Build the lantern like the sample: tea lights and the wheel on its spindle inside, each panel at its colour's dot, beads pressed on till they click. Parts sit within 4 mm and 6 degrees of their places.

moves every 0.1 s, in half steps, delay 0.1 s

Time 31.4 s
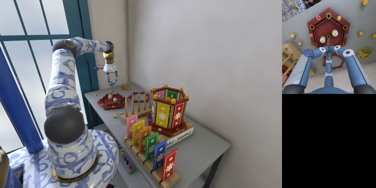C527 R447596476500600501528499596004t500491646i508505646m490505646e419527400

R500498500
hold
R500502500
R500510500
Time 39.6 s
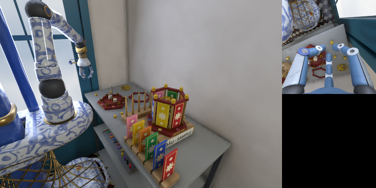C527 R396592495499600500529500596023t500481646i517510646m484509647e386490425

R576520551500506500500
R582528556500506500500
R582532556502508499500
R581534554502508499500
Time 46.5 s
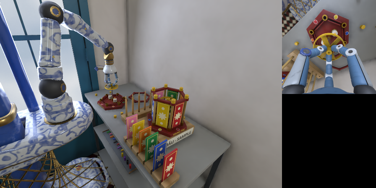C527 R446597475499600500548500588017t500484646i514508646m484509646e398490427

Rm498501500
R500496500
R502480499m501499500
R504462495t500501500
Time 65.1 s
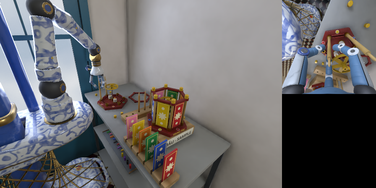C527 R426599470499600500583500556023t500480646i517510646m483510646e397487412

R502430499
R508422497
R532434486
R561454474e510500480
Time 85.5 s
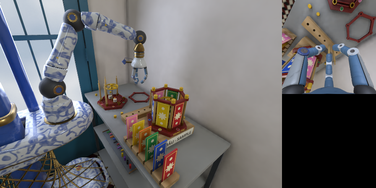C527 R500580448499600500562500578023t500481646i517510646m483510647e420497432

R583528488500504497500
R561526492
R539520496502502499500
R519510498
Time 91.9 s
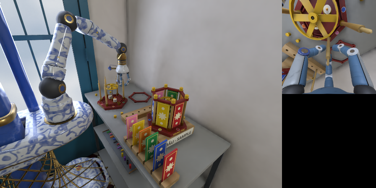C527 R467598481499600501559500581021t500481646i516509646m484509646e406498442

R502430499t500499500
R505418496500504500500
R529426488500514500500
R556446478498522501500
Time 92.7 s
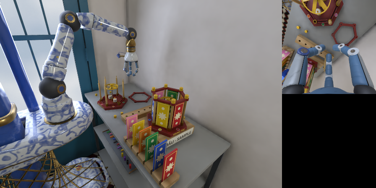C527 R486576473499600501578500563023t500480646i517510646m483509646e412498440

R591510454500536497500
R591514454500536497500
R588518454500536500500
R585522454500534500500
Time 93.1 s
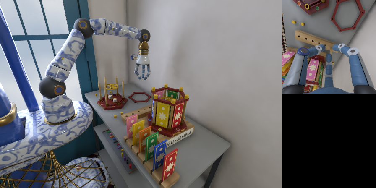C527 R506578463499600501592501539023t500480646i517510646m483509646e426506444

R580526457500532497500
R574528462500532497500
R557524472500524497500
R536518481500514497500
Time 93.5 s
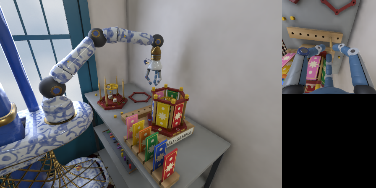C527 R522584455499600501599501517023t500480646i517510646m483509646e442516443

R516508491500508497500
hold
R500498500500500500500
hold
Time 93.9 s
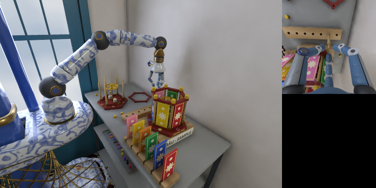C527 R527586452500600501600500510024t500480646i517510646m483509646e446519442

hold
R500518500e497506510
R500536500e498510514
R500554500e501514512
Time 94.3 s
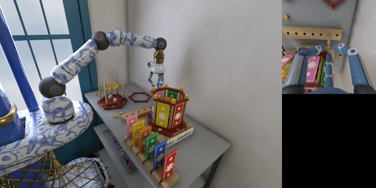C527 R527587452500600501599500510024t500480646i517510646m483509646e446520443

R500560500e504516512
R500550500
R500534500t500502500i499499500m502499500
R500518500t500505500i497498500m504498500
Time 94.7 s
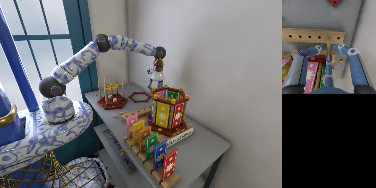C527 R527600452500600501600500510023t500480646i517510646m483509646e447523445

R500506500
Rt500505500i496498500m504498500
Rt500505500i496498500m504498500
Rt500505500i496498500m504498500
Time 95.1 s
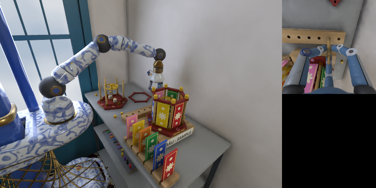C527 R527602452500600501600500510013t500486646i514508646m487507646e447524446

Ri496498500
R500496500t500503498i497498498m504498498
R500482500t500508495i489493493m511493493
R500464500t500514492i482489488m518489488
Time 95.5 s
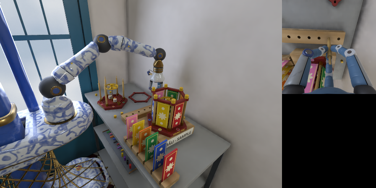C527 R527601452500600501600500510009t500489646i511507646m489506647e447524446

R499454498t500515492i481489488m519489487
R493452500t500514492
R470458503500502500500m519491488
R442470506500506500500
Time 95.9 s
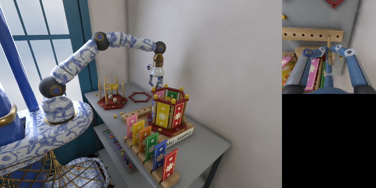C527 R526591452500600501600500510006t500490646i510506646m490505646e446521444

R417482510500508500500
R407492512498508501500
R401496512498508501500e415452504
R400498513500508503500e415456496
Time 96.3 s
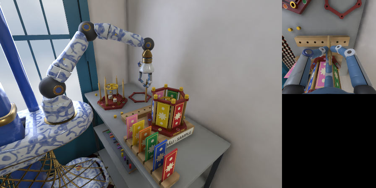C527 R510588454501600501600499505006t500490645i511506646m490505646e430509445

R401500514500508503500
R401502514498508501500
R401504514498508501500
R402504513500508503500
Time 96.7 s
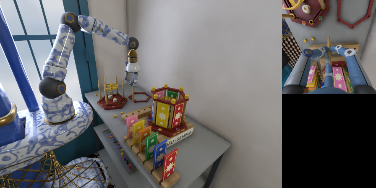C527 R485588457501600501600499498006t500490645i511506646m490505646e412499441

R408508511500506503500
R417510510498506501500e450476460
R436508508e464484469
R458508504e482490479
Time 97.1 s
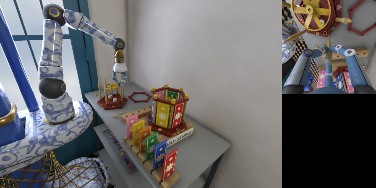C527 R465590460500600501600500493006t500490645i511506646m490505646e399492432

R481504502e492496489
Re499500498
hold
R500500500
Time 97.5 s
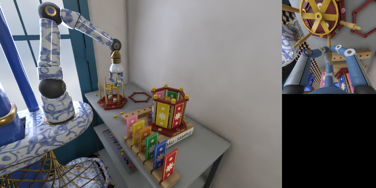C527 R462591460500600500600500493006t500490645i511506646m490505646e396491429

R500502500t500513493i482489488m519492488
R501510502
R504520502
R503524500
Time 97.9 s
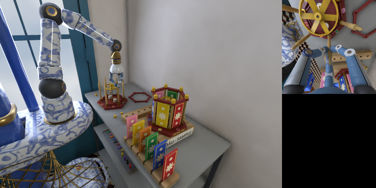C527 R462592460500600500600500493006t500490645i511506646m490505646e396491430

R500520500
R500512500
hold
hold
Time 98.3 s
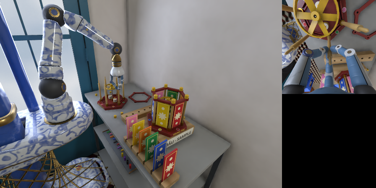C527 R462596460500600500600500493006t500490645i511506646m490505646e397492433

hold
R497508500
R496516498t500510495i486492491m515493491
R496512498t500503498i495497497m505498497
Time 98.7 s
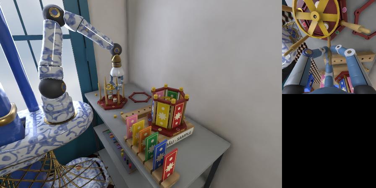C527 R462598460500600500600500493006t500490645i511506646m490505646e397493433

Rt500499500i501500500m499500500
R500502500t500499500i501501500m499501500
Rt500499500i501501500m499501500
Rt500498500i501501500m499501500
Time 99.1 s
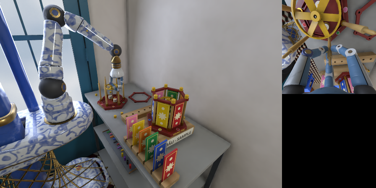C527 R461599460500600500600500493010t500489646i513507646m489506646e398493434

Rt500494500i505503500m495503500
Rt500493500m495503500
Ri503502500
Rt500497501
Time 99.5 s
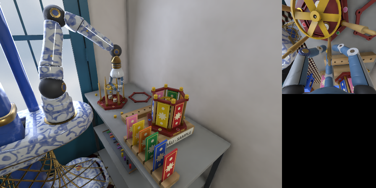C527 R461599460500600500600500493021t500482646i517510646m484509646e398493434

R500496500
R500478500
R500454500
R500430497
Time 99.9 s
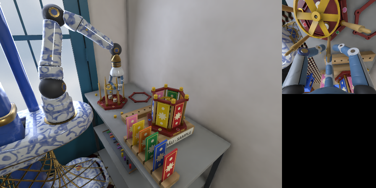C527 R461595460500600500600500493023t500480647i517510646m483509646e397492432

R504420492500502500500t500499500i501500501m499501501e491484452
R516432471500510500500
R530450447498516501500m499501500
R541470424498520501500
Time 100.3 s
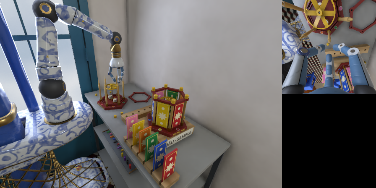C527 R463581457500600501599500490025t500480647i518510647m482510647e396489421

R545488414499524498500
R543498408499524498500
R543500408498524501500
R543502408498522501500
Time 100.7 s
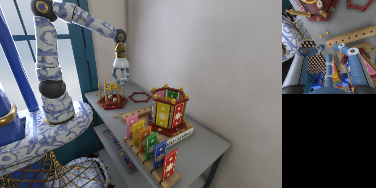C527 R473577437500600501596500471026t500479647i518510647m482510646e399487415

R540504407499522498500
R540504407499522498500
R540506407499522498500
R540508410497520500500
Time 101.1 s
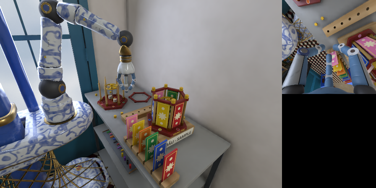C527 R483578416500600501589501455026t500479647i518510647m482510646e405489418

R539506406497520500500
R539508406500520500500
R540510407500520500500e570524510
R540510407499520498500e572528503
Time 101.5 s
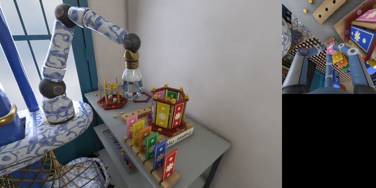C527 R492580395499600501581501442026t500479647i518510647m482510646e418493423

R540510407499520498500e573530490
R542512409499518498500e573532480
R543516408499518498500e574536472
R543518410499518498500e572540463
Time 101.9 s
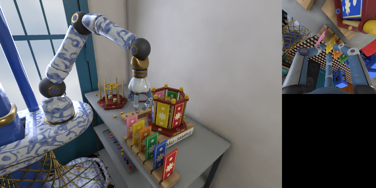C527 R501583374500600501572501430026t500479647i518510647m482510646e435500421

R544520412499516498500e569544458
R544524419499516498500e564546455
R543526428500514497500e555544454
R534522445500510497500
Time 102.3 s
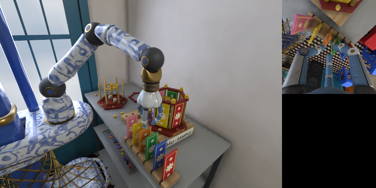C527 R510587358499600501563501423026t500479647i518510647m482510646e451510411

R522514466499506498500
R511506484
hold
hold
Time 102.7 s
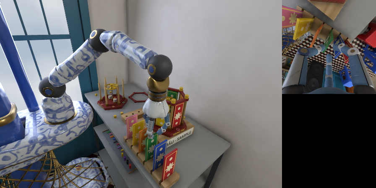C527 R515591349500600501559501419026t500479647i518510647m482510646e458516405

hold
hold
R500514503499502498500
R498530504
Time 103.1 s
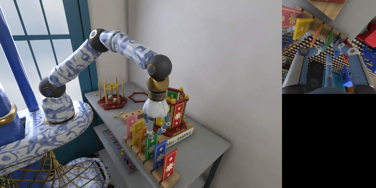C527 R515591349500600500559500419026t500479647i518510647m482510646e458516405

R498534504
R498528501t500503500i497498500m502499501
R499516498t500506500i495497500m504498501
R500506497i495497500m504497500
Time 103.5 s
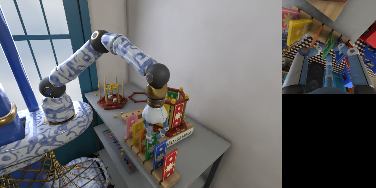C527 R515598350501600500559500419023t500481647i517509647m483510647e458517406

R500502500t500506500i494497500m506497500
Rt500505500i494497500m506497500
Rt500506500i494497500m505497500
Rt500500499i499499499m506496499
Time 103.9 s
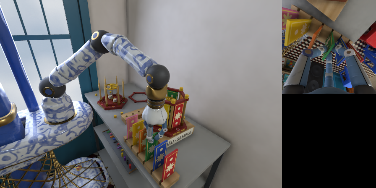C527 R515599350501600500559499419011t500487647i511507648m488507647e459517406

Rm506496499
R500496500t500500499m506495499
R500478500t500508497i493495496m505496496
R500456500t500515494i485491492m511493492
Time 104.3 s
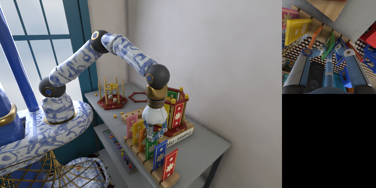C527 R515598350501600500559500419007t500486647i510506647m494505648e459517406

R499428498t500520490i480488487m516489486
R499408498i482487487m517487486
R498396501i484487488e481482492
R498394507t500517491e484484492
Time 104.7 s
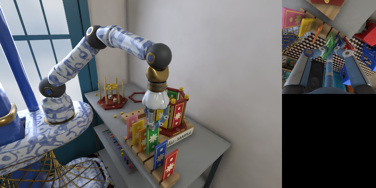C527 R515580349501600500559499419002t500489647i505505645m494505646e455513405

R494398522500498500500m516487487e479480498
R487408542501494502500e473474510
R480432570501488502500
R476456588501486502500i485486488
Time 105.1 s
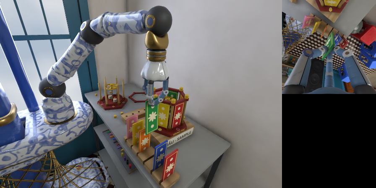C527 R513559356501600500562499421002t500489647i505505645m494505646e450508405

R473478600500486503500
R472494603500484503500
R472504603502484503500i485485488m515486487
R470512603502484503500e444480539
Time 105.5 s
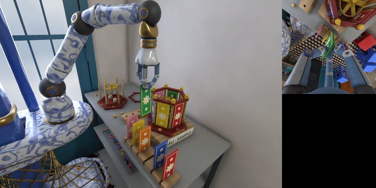C527 R507555379500600500570500429002t500488647i505505645m494505646e437500416

R471518602501484502500e446482535
R471522602501486502500e448484527
R472524599502486503500e453486520
R472528599502484503500t500518490i486485488m515486488e458490517
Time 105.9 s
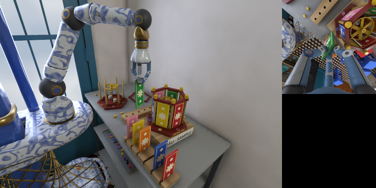C527 R500560401499600501578501438002t500488647i505505645m494504646e424495423

R472530599501486502500e462492516
R470532600501486502500e466496518
R470532597501486502500
R470534597503486500500i487484488m514486488
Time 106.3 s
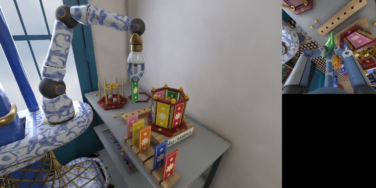C527 R493567424498600501585502447002t500488647i505505645m494504646e415493428

R470536597504486502500
R469536596502488503500
R468538594501488502500
R464538595503486500500e481510532
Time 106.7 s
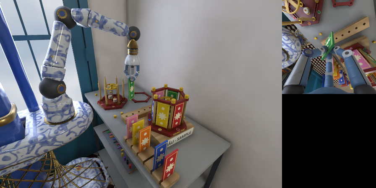C527 R486575445496600501590504456002t500488647i505504645m494504646e411494432

R460540593503486500500
R456540588503486500500
R446540575503486500500i488484489m513486489
R440536557503488500500
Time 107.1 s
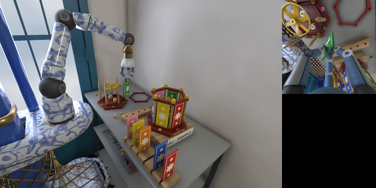C527 R478583463496600501593505464002t500488647i505504645m494504646e406496439

R449522528501492502500
R461512504501494502500
R480504497
R493500498
